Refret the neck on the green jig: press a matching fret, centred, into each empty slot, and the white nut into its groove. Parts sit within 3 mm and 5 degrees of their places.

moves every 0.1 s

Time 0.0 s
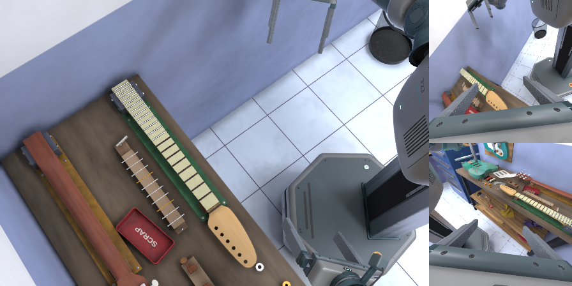C568 R554763424485567427404509528128e606780514 L556757300483567572591539485128e619755200

R501499500 L501499500
hold
L497500500500498499500
L492502500501495498500
L484504499502492496500
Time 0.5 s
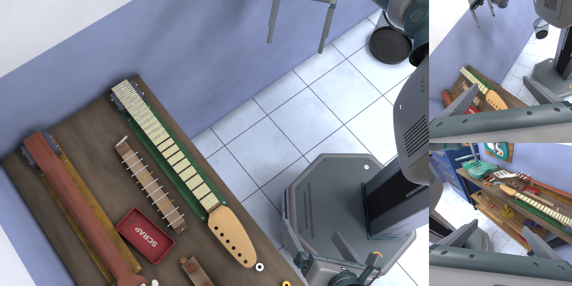C568 R554763424485567427404509528128e606780514 L554757300482567572592537488128e619754200

L476506498503489495500
L469508497504486493500
L463512495504482492500e493498501
L458515493504479491500e492496501
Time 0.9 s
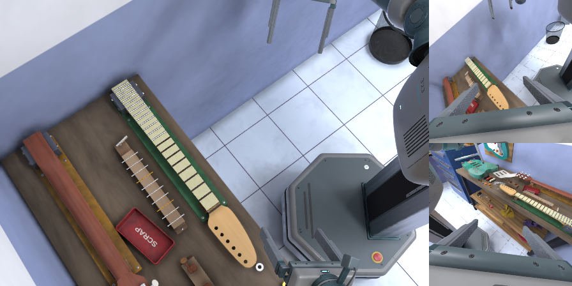C568 R554763424485567427404509528128e606780514 L542761298475566571596529507128e617754200

L455518490504478491500e493494500
L452521487504476491500e494494499
L451525484505475491500e494494500
L452528481504475491500e493494500
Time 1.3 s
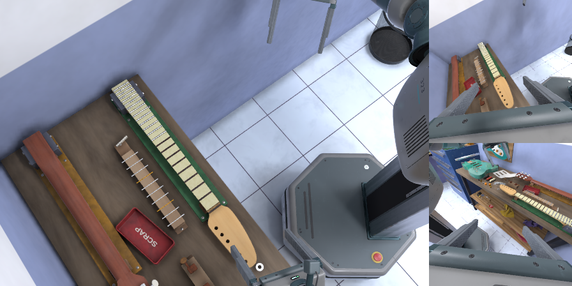C568 R554763424485567427404509528128e606780514 L525769294464566566592516535128e614752200

L454530478504475492500e493495501
L457530476503476493500e494494500
L462530475503477494500e494494501
L467528474503480495500e496494500
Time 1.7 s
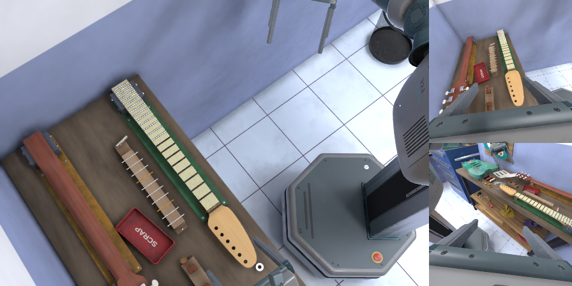C568 R554763424485567427404509528128e606780514 L510780285452567557580506560128e612750200

L472526475502482496500e497496500
L477523477502484497500e498497500
L482519481501487497500e497497500
L487515485501490498500e498499500
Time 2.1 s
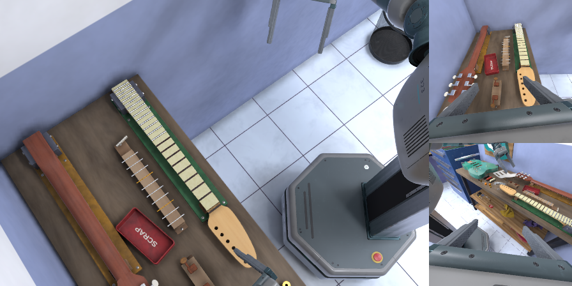C568 R554763424485567427404509528128e606780514 L502788278446568550568501574128e612748200

L492509490500494499500e498499500
L496505494500496500500
hold
hold
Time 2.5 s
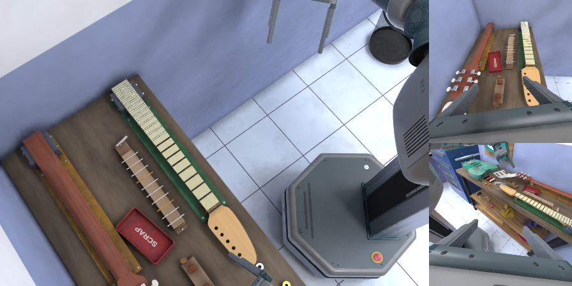C568 R554763424485567427404509528128e606780514 L500790275444568547564500577128e611747200

hold
hold
hold
L502498501
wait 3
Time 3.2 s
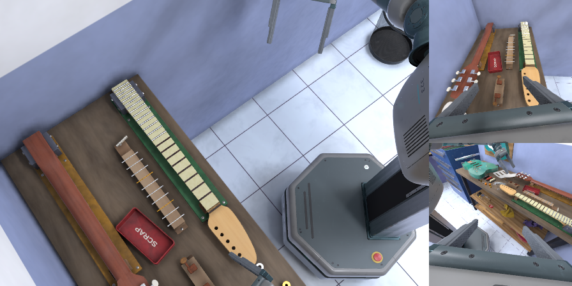C568 R554763424485567427404509528128e606780514 L500790276444568547564500577128e611747200

B500499499
B500494489
B500485472
B499475455
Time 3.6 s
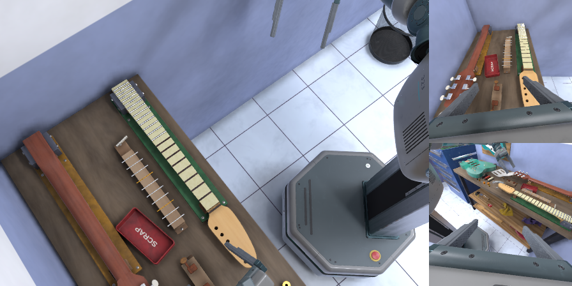C568 R558763432481567429406509533128e611780519 L496791286446568550568500573128e606747204

B499469445
B499468444
L502498501 B499473452
B499483469
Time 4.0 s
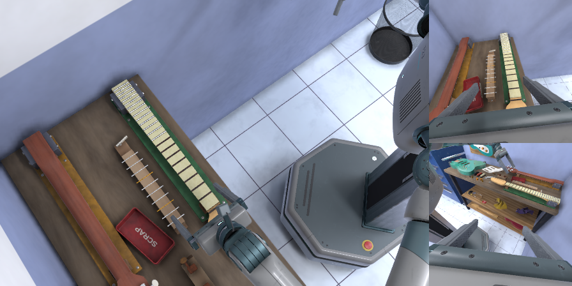C568 R570763461471566431412509547128e636780536 L488790326454568557578501562128e583747226

B499494487
hold
hold
hold
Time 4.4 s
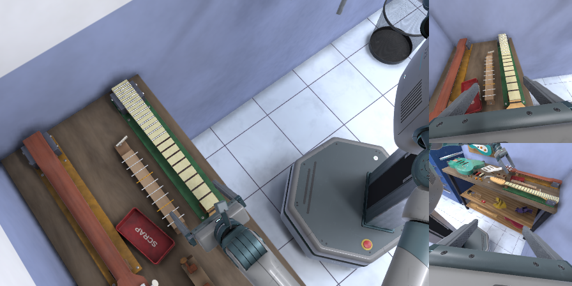C568 R571763459470567432412509547128e640780537 L487790325455568558579500562128e580747229

hold
hold
hold
hold
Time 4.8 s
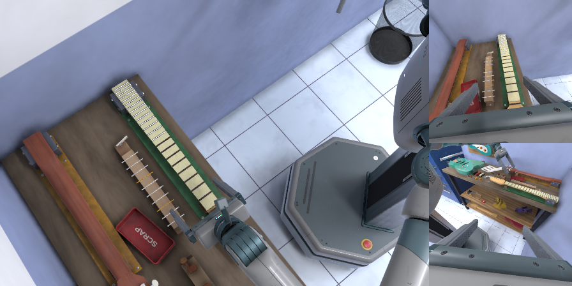C568 R571763461470567432412509548128e640780538 L487790327455568558579500561128e580747229

hold
L501499499
hold
hold
hold
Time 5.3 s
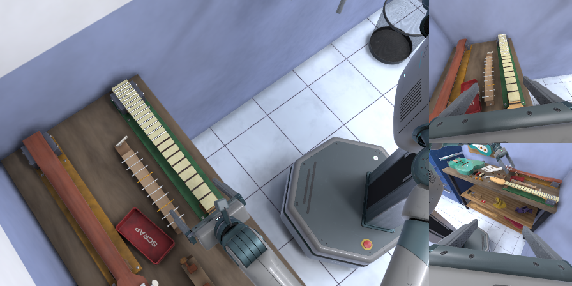C568 R571763460470567432412509548128e640780538 L487790326455568558579500561128e580747229

hold
hold
L497501498500500500460
L491504496500500500460
L484514493500500500467
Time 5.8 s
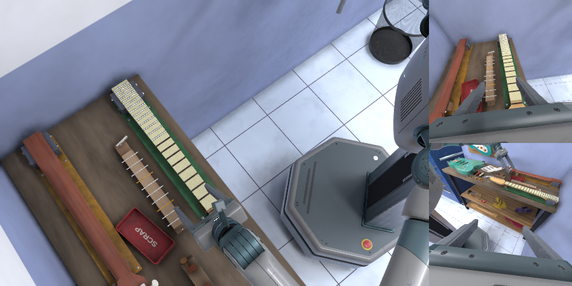C568 R571763460470567432412509548128e640780537 L485791325455568558579500561088e579748229

L479526491
L476538489
L475544488
L478545489
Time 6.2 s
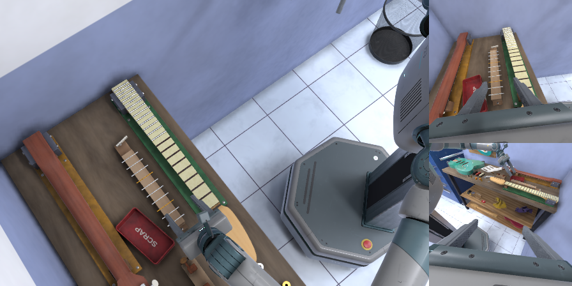C568 R571763460470567432412509548128e640780537 L476804322455568558579500561074e576754232

L482540491
L488531494
L493521497
L497511498
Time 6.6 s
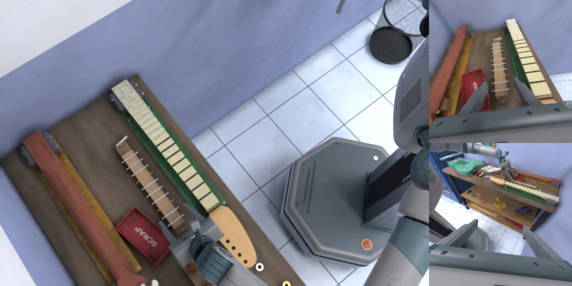C568 R571763460470567432412509548128e640780538 L472815320455568558579500561074e574760235

hold
L501500500
hold
hold
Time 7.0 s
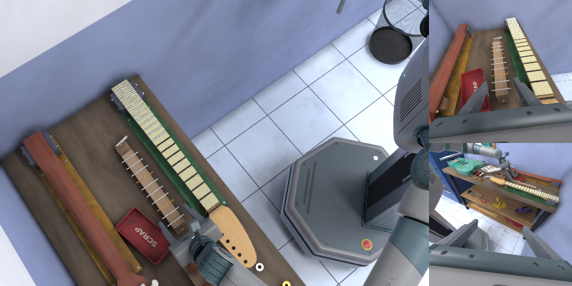C568 R571763460470567432412509548128e640780538 L472816319455568558579500561074e574761235

hold
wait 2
L501507500500501500500
L501514500
L501517500
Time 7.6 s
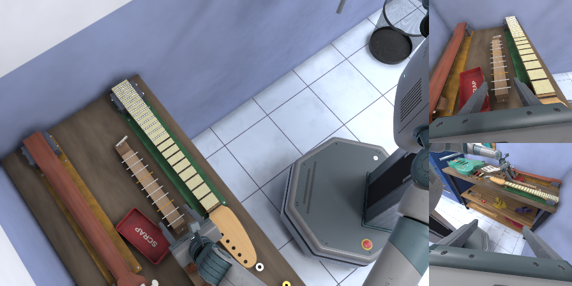C568 R571763460470567432412509548128e640780538 L472819319455568558579500561074e574762236

L501512500
hold
L501501500500500500460
L501500500500500500460
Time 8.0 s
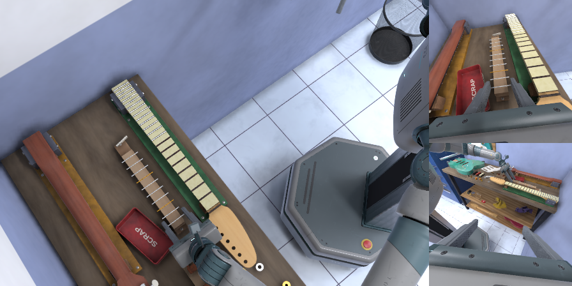C568 R571763460470567432412509548128e640780538 L472821319456568558580500561057e574763236

L501500500500500500460
L501500500500500500490
L501500500500500500490
L501500500500500500490
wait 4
L502492500
L504484502
L511473508
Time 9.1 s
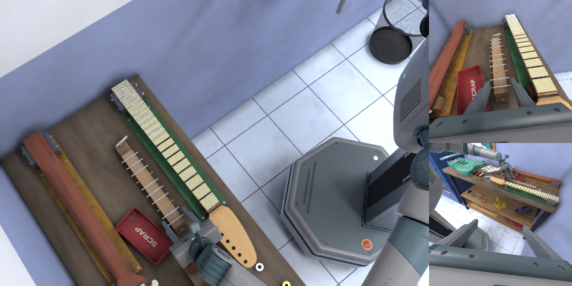C568 R571763460470567432412509548128e640780537 L472820320455568558579500561057e574762236

L520468515
L533473525
L542481532
L543493533
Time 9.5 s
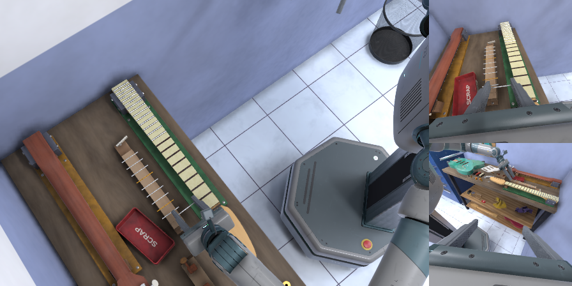C568 R571763460470567432412509547128e640780538 L481811327455568558579500561057e576757233

L538501529
L527506521
L518506514
L509505507
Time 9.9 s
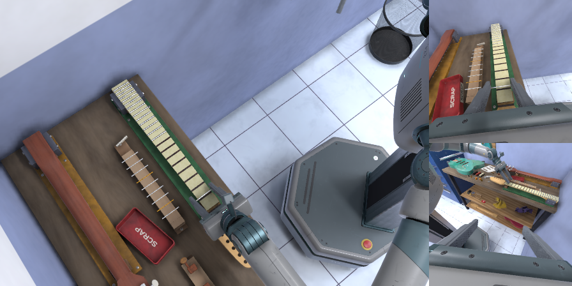C568 R571763460470567432412509548128e640780538 L492812335455568558579500561057e578758232

hold
L502500500
hold
hold
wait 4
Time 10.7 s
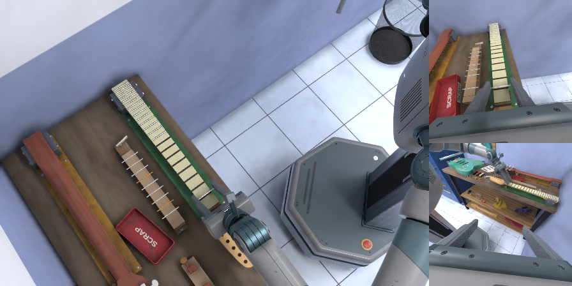C568 R571763460470567432412509548128e640780537 L493812336456568558580500561057e578759232

L500504500
L500510499
L500514499
L501513500
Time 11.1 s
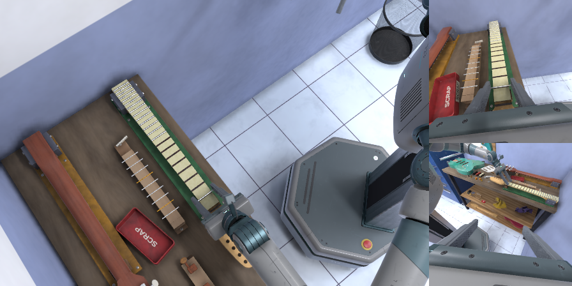C568 R571763460470567432412509548128e640780537 L493816336456568558580500561057e578760233

L501509501
L502508500
hold
L501507500
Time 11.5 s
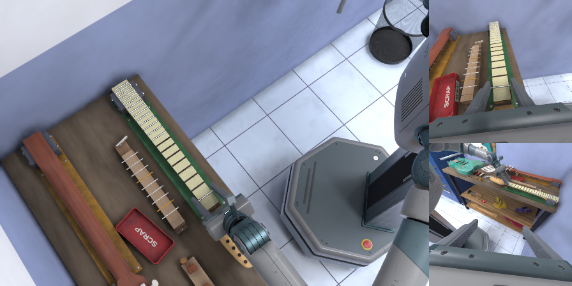C568 R572763460470567432412509548128e640780537 L493816336455567559579500561057e579760233

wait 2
L501510500
L501513500e497504503
L501514500e497504503
Le497504503
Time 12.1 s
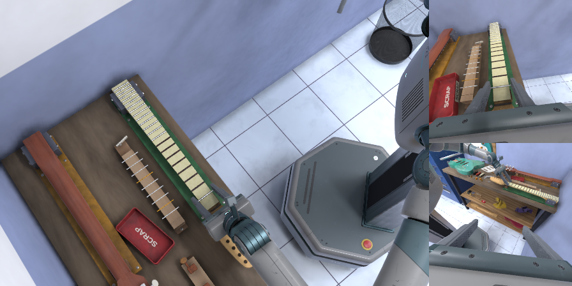C568 R572763460470567432412509547128e640780537 L493816336454566559579501561057e579760233

hold
hold
hold
L501507500
L501500500
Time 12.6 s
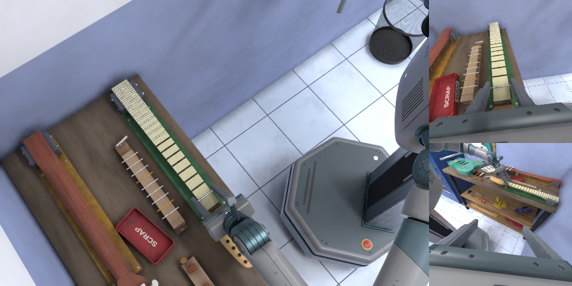C568 R572763460470567432412509548128e640780537 L493816336454566559580500561057e578760233

L501499500
hold
hold
hold
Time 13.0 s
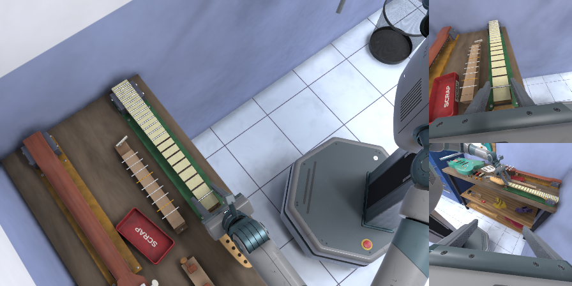C568 R571763460470567432412509548128e640780538 L493816336456568558580500561057e578760233

hold
hold
L501499500500499500516
hold
hold
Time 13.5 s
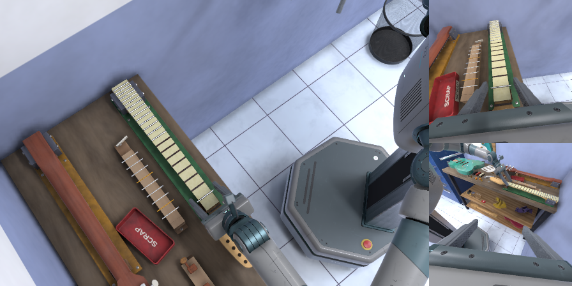C568 R571763460470567432412509548128e640780537 L492816336455568558579500561073e578760233

hold
L500495500
L499489499
L491482496
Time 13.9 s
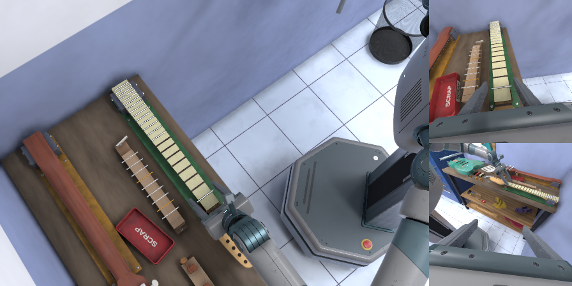C568 R571763460470567432412509548128e640780537 L492814336455568558579500561073e578759233

L480478490
L466481484501500501500
L455490479
L452502478
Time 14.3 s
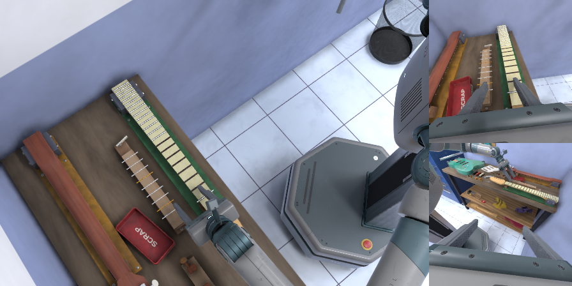C568 R571763460470567432412509548128e640780537 L480809330455567559579500561073e575758234

L456511480
L468516485
L480516490
L490512494
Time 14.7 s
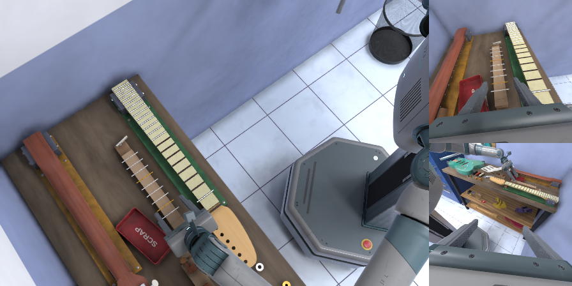C568 R571763460470567432412509548128e640780537 L469814325455567559579500561073e570763238

L496507497
hold
hold
hold
hold
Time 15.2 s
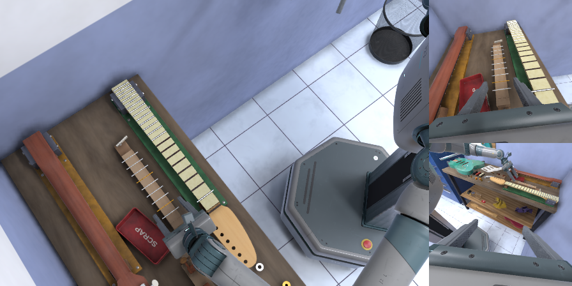C568 R571763460470567432412509548128e641780537 L468816325455567558579500561073e570764239

L501506500
L501513500
L502516500
L501511500
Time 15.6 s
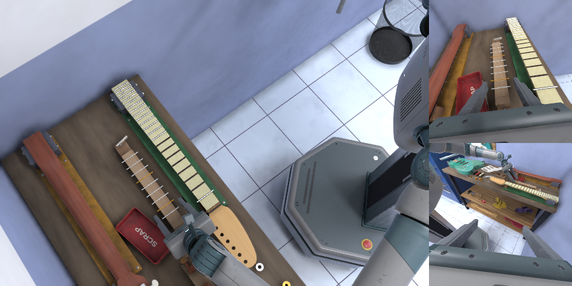C568 R571763460470567432412509548128e640780537 L468820325455567558579500561073e570765240

L501505499
L501501500501500500460
L501500500501500500460
L501500500500500500460
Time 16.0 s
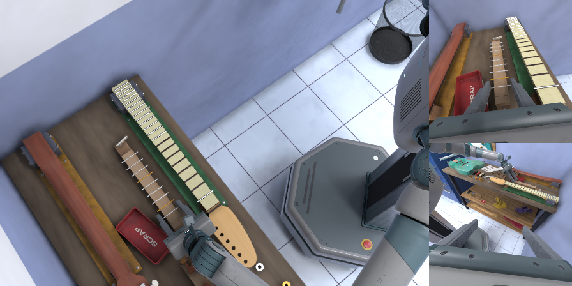C568 R571763460470567432412509548128e640780537 L468821325455567559579500561057e570766240

L501500500500500500490
L501500500500500500490
L501500500500500500490
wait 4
L502492501
L504484502
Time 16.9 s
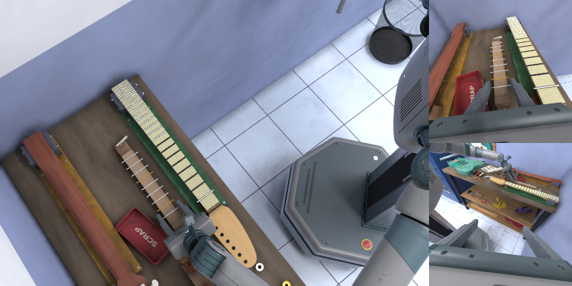C568 R571763460470567432412509548128e640780537 L468821325455567559579500561057e570766240

L510473509
L519469516
L531473528
L539482535
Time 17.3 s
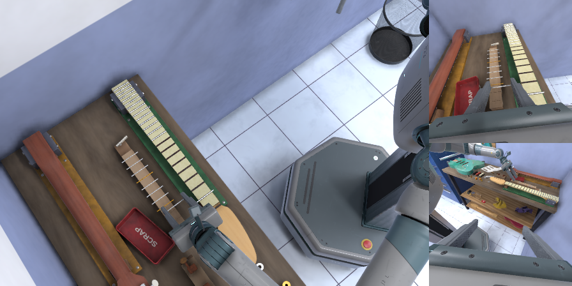C568 R571763460470567432412509548128e640780537 L473812329454567558579500562057e571762238

L540493537
L535501532e500504501
L526505523
L517506515
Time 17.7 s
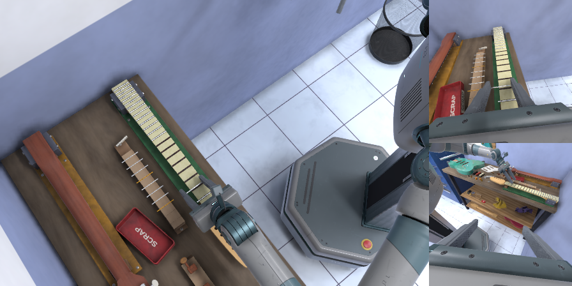C568 R571763460470567432412509547128e640780538 L485811341454567558579500561057e572763237

L509504507
L504502503
hold
L501499500
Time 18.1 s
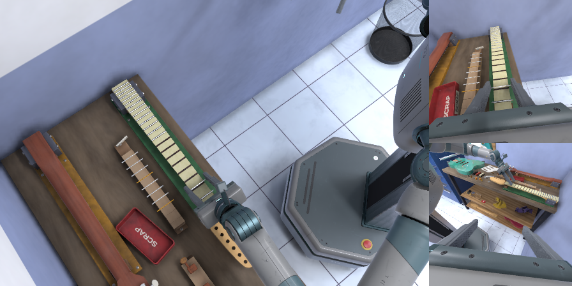C568 R571763460470567432412509548128e640780538 L487812343455567559579500561057e572764238

hold
L501500500
L501505500
L501511499
L501516499
L500517499
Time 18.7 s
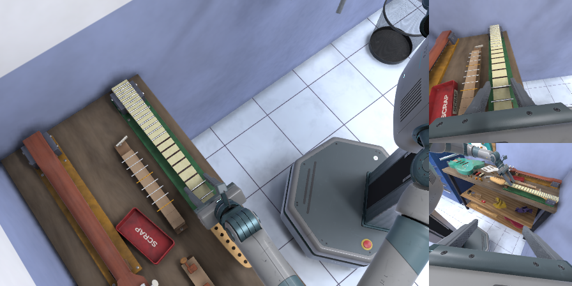C568 R571763460470567432412509548128e640780538 L487815343455567559579500561057e572765238

L501515500
L501514500
L501507500
L501501500
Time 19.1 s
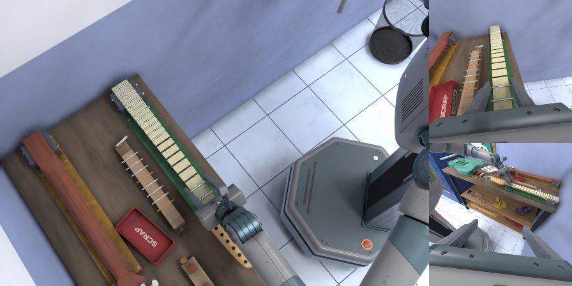C568 R572763460470567432412509548128e640780537 L487816343453565560579500561057e573766238

L501499500
hold
hold
hold
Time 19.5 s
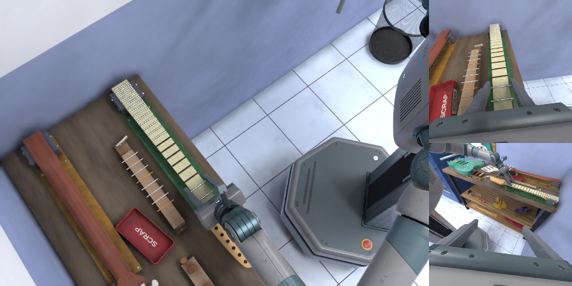C568 R571763460470567432412509548128e640780538 L487816343455567559579500561057e572766238

hold
hold
L501499500500501500516
hold
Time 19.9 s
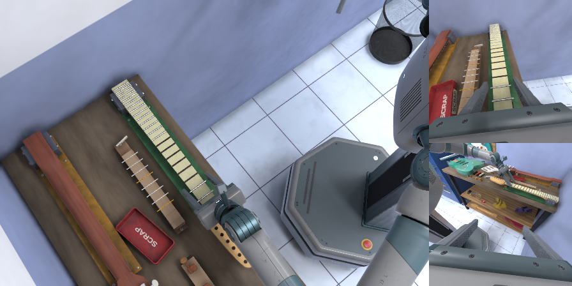C568 R571763460470567432412509548128e640780538 L487816343455567559579500561073e572765238

hold
hold
L500495500
L498488499
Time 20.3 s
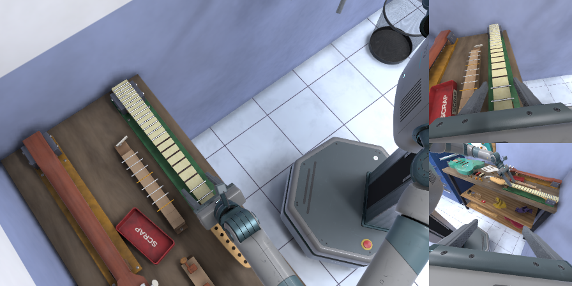C568 R571763460470567432412509548128e640780538 L487815343455567559580500560073e572765238

L489481497
L477478493501499501500
L462482489
L451492486
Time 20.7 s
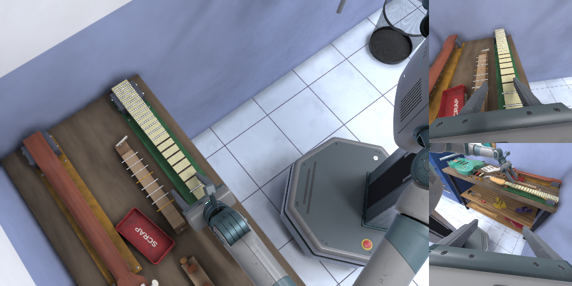C568 R571763460470567432412509548128e640780538 L478809340454566559579500561073e569764239

L448502485
L452512486
L464516490501500501500
L477516493
